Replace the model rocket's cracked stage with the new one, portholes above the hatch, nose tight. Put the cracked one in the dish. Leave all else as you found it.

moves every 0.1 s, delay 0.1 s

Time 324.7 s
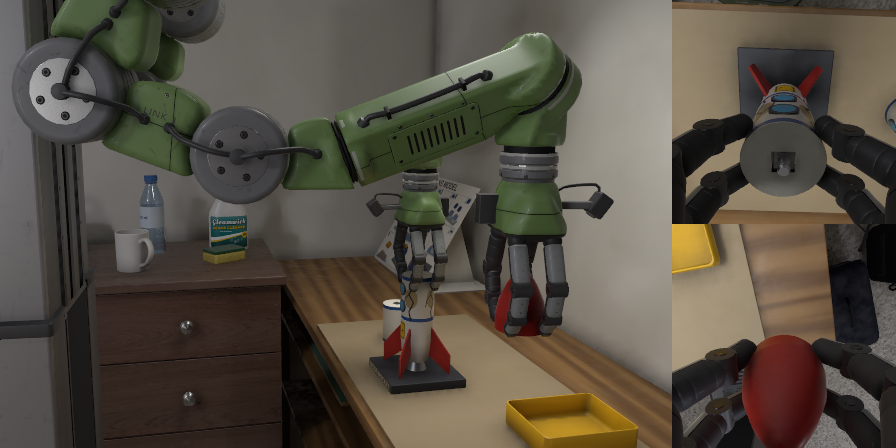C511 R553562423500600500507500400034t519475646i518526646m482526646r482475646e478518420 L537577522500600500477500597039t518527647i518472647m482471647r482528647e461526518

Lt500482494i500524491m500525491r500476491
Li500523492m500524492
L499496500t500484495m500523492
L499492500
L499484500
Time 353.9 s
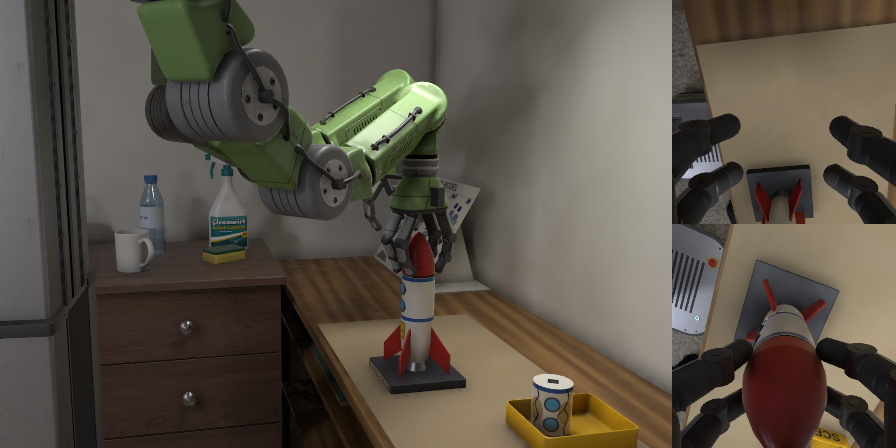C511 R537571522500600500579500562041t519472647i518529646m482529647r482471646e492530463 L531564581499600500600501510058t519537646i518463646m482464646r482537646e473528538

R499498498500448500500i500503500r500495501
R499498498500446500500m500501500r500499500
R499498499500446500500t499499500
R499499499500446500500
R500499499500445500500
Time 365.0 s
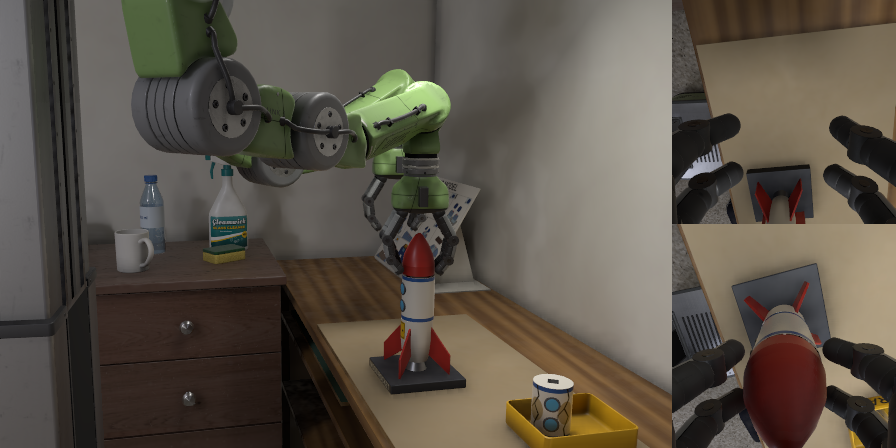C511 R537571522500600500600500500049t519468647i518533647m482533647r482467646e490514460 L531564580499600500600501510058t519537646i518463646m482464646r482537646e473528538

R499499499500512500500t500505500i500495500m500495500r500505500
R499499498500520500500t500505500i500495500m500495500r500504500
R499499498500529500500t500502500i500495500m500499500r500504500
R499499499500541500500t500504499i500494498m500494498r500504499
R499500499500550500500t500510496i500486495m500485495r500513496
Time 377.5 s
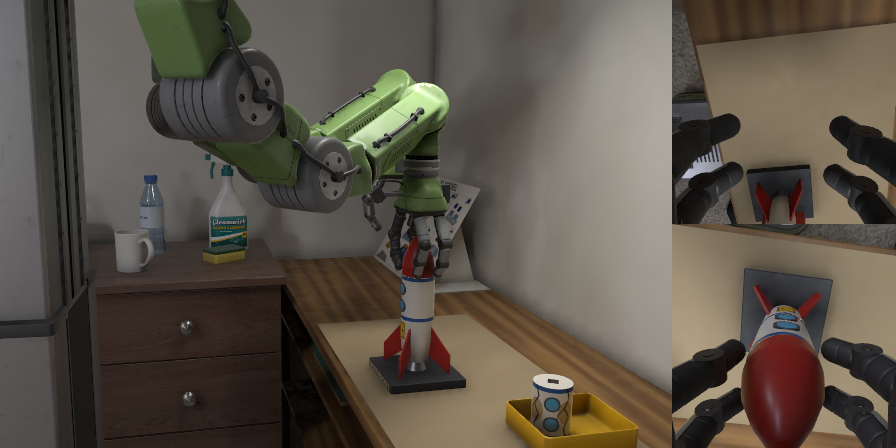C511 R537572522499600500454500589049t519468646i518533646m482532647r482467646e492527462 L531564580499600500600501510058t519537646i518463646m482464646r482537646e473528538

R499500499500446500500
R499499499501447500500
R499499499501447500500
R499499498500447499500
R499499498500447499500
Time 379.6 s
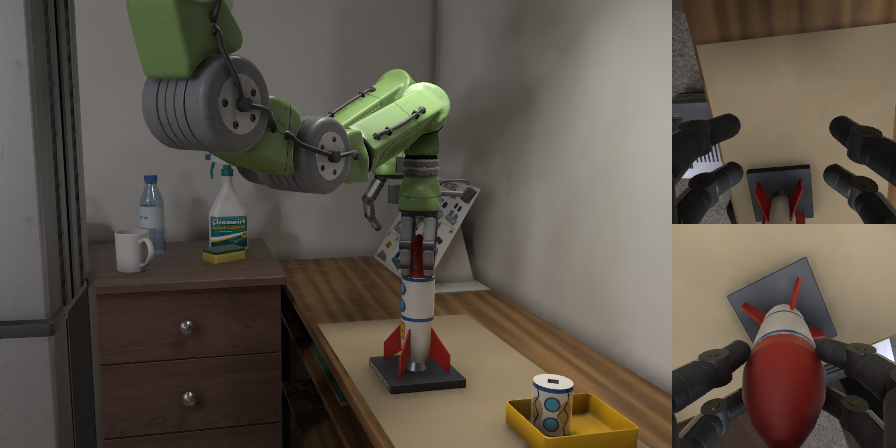C511 R537572522500600500480500402041t519471646i518528647m482529647r482471647e491521461 L531563580499600500600501510058t519537646i518463646m482464646r482537646e473528538

R499500499500529500500t500510497i500486496m500486496r500513496
R499499499500538500500t500521493i500472489m500472489r500527489
R499499499500544500500t500528489i500461482m500461482r500538482
R499499499500546500500
R499498499500547500500m500464483
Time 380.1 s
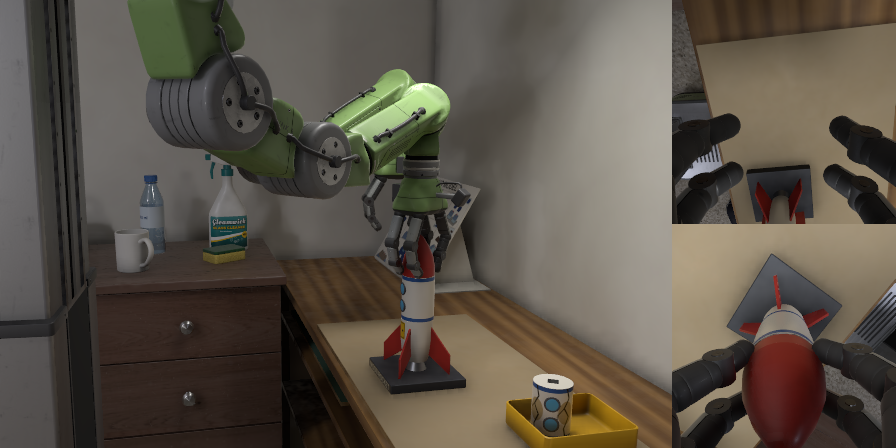C511 R537572522500600500428500431035t519475646i518526646m482525646r482475646e491523461 L531564580499600500600501510058t519537646i518463646m482464646r482537646e473528538

R499498499500547500500
R499498499500547499500
R499498499500547499500
R499498499500547500500
R499498498500547500500
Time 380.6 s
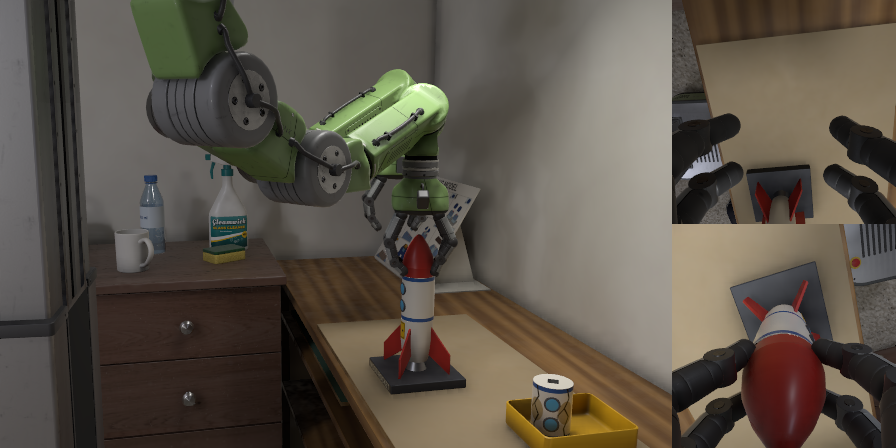C511 R537572522500600500401500512034t519475645i518525646m482524646r482475646e491526462 L531564580499600500600501510058t519537646i518463646m482464646r482537646e473528538

R499498498500545500500
R499498499500536500500
R499498499500526500500
R499498498500522500500t499522492i500467486m500468486r500533486
R499498499500521500500t499518494i500472490m500473490r500528490
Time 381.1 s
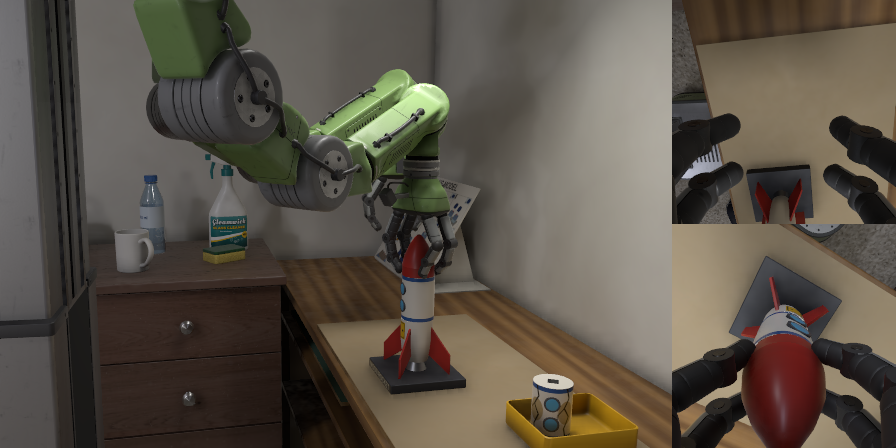C511 R537572522500600500434500575034t519475645i518525646m482524646r482475646e492527462 L531564580499600500600501510058t519537646i518463646m482464646r482537646e473528538

R499498499500521500500t499520493i500468487m500469487r500531487
R499498499500521499500t499517494i501474490m501475490r501526490
R499499498500521499500m501475491
R499499498500521500500i501474490m501475491
R499499499500521500500t499520493i501470488m501471488r501530488
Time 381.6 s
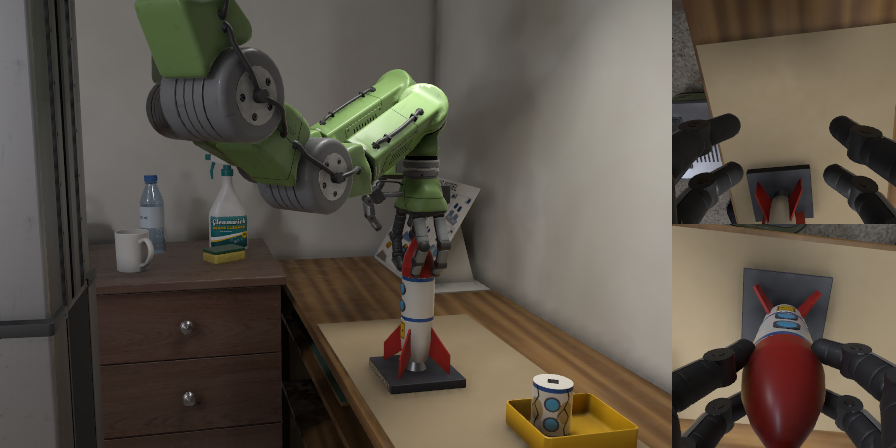C511 R537572522500600500469500595034t519475646i518525646m482525646r482475646e492528462 L531564580499600500600501510058t519537646i518463646m482464646r482537646e473528538

R499499499500521500500t499522491i501467485m501468485r501534485
R499498498500521500500t499525490i501463483m501464484r501537483
R499498499500521500500i501463483r501537483
R498498499500521500500i501464483m501464483r501536483
R498498499500520500500i501464483m501465483r501536483
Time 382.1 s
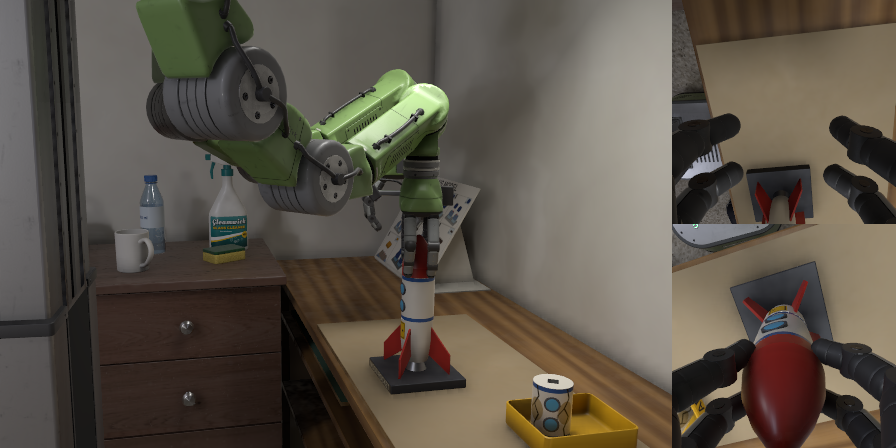C511 R537572522500600500508500600034t519475646i518525646m482524646r482475646e492529462 L531564580499600500600501510058t519537646i518463646m482464646r482537646e473528538

R499499499500498500500
hold
hold
hold
Ri501464483m501466484r501537483
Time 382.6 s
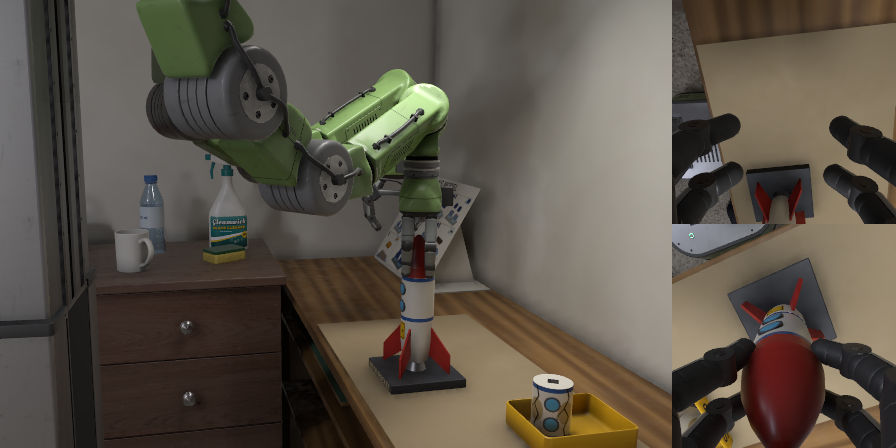C511 R537572522500600500514500599034t520475646i518525646m482524646r482475646e492529462 L531564580499600500600501510058t519537646i518463646m482464646r482537646e473528538

Rt499521492i501468487m501470488r501532487
Rt499509497i500486496m500487496r500514496
Rt500499500i500500501m500500501r500500501
Rt500499500i500501500m500501500r500499500
R499499498500499500500t500499500i500501500m500501500r500499500
Rt500499499i500502499m500502499r500499499
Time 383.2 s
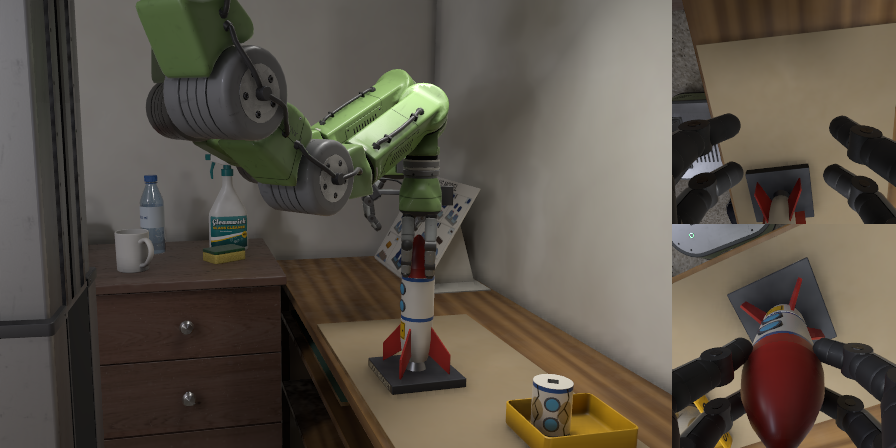C511 R537572522500600500513500599038t520473646i518527646m482526646r482473647e492528462 L531563580499600500600501510058t519537646i518463646m482464646r482537646e473528538

R499499498500499500500t500496500i500504500m500504500r500496500
R499496499t499488501i500511500m500512500r500488500
R499490499t498482501i500519500m500520500r500482500
R499482499t499481501i500520500m500522500r500481500
R499475498t499485500i500517500m500517500r500484500
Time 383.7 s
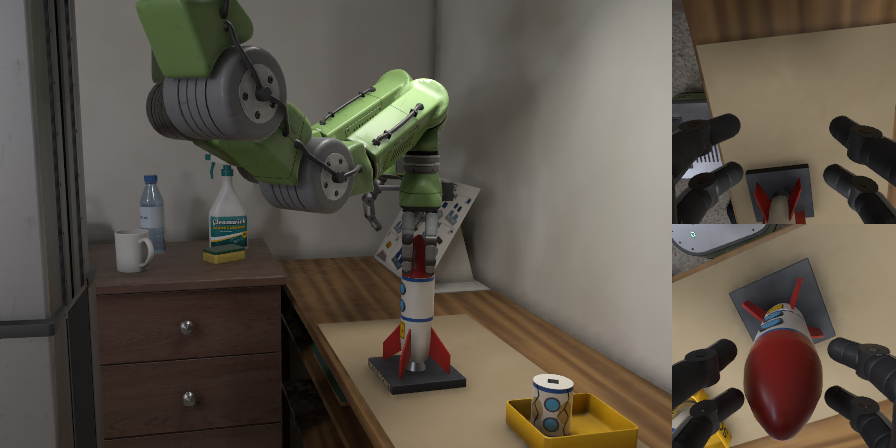C511 R537569522500600500512500599066t519459647i518540647m482540646r482460647e492528463 L531564580499600500600501510058t519537646i518463646m482464646r482537646e473528538

R499470498i500509500
R499468498
R501470492
R504475482
R509483468
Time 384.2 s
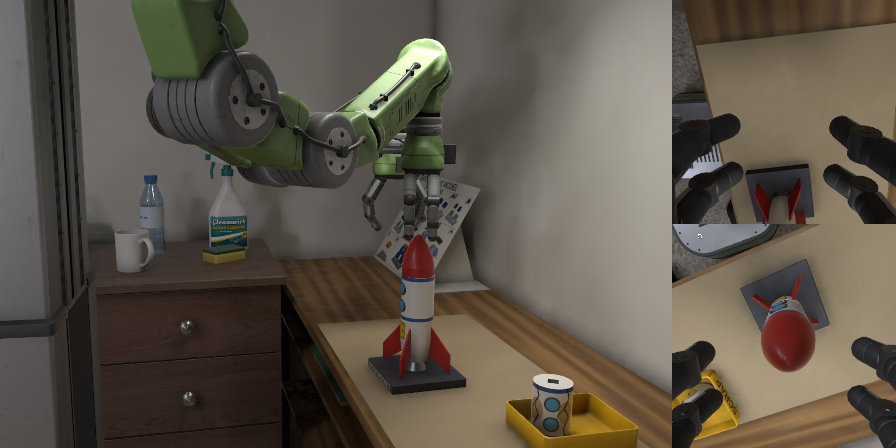C511 R538554520500600500512500599089t518447647i518553647m482553646r482448647e494520464 L531564581499600500600501510058t519537646i518463646m482464646r482537646e473528538

R513490455
R516496447
R517500445
R517502447
R516502450
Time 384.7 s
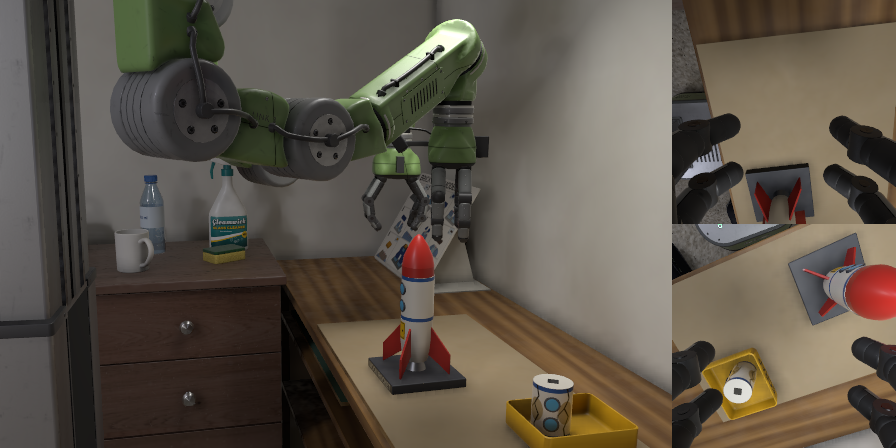C511 R546551495500600500512500599089t518447647i518553647m482553646r482448647e492516449 L531563580499600500600501510058t519537646i518463646m482464646r482537646e473528538

R512502460
R507501473
R504500486
R501500495
hold
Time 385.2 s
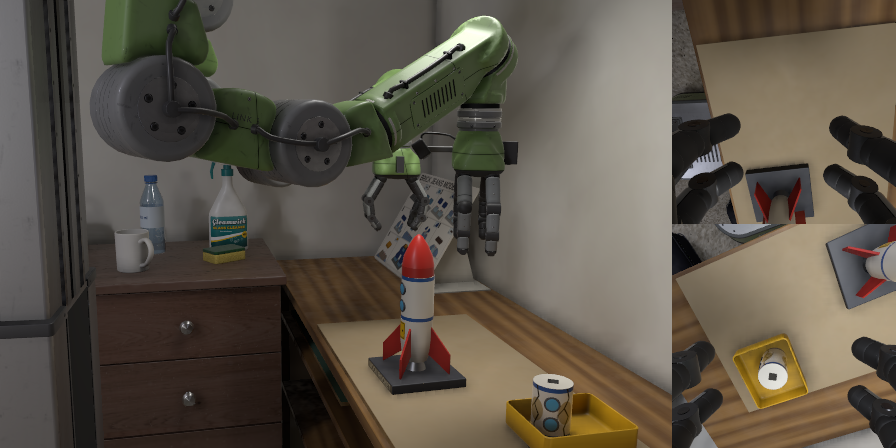C511 R551551480500600500512500599089t518447647i518553647m482553646r482448647e491516440 L531563580499600500600501510058t519537646i518463646m482464646r482537646e473528538

hold
hold
hold
hold
hold
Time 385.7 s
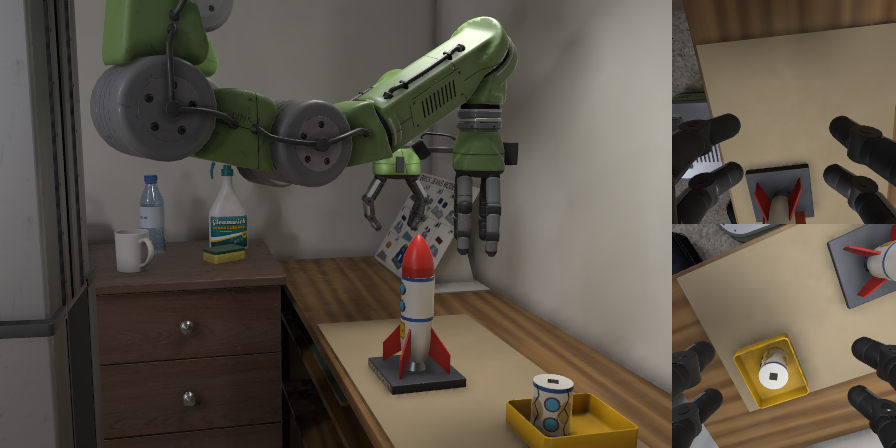C511 R551552480500600500512500599089t518447647i518553647m482553646r482448647e491516440 L531563580499600500600501510058t519537646i518463646m482464646r482537646e473528538

hold
hold
hold
hold
hold
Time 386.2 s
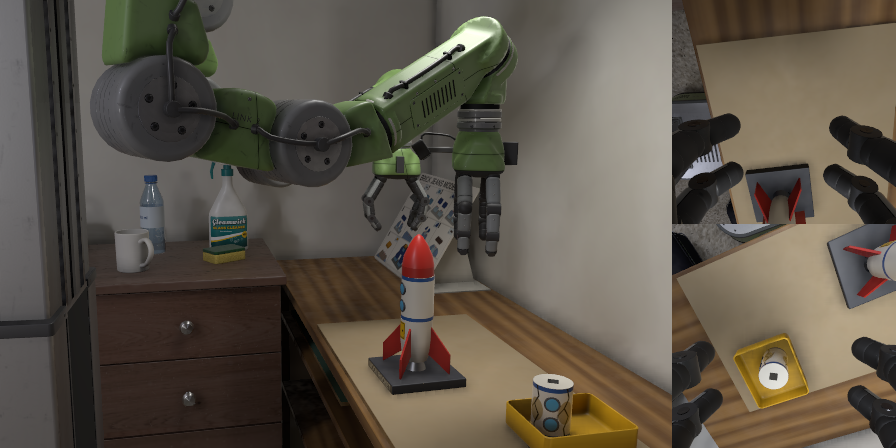C511 R551552480500600500512500599089t518447647i518553647m482553646r482448647e491516440 L531563580499600500600501510058t519537646i518463646m482464646r482537646e473528538

done
